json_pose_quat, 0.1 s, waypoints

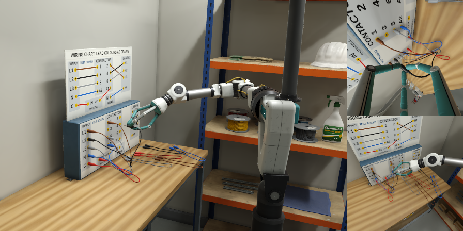R 622 -298 1079, 69 51 -52, -71 60 -35, 14, tips 0 -20 199, 10 3 196, -10 2 196. Base. Camera 270 1229 1525, 10 -97 -24, -99 -11 5
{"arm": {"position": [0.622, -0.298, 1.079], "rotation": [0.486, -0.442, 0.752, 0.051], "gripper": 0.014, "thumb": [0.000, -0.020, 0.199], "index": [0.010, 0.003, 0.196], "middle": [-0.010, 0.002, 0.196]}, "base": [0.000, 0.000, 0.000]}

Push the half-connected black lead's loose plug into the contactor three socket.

{"arm": {"position": [0.667, -0.356, 1.052], "rotation": [0.559, -0.371, 0.732, 0.115], "gripper": 0.000, "index": [-0.006, -0.001, 0.190], "middle": [0.005, 0.001, 0.191]}}
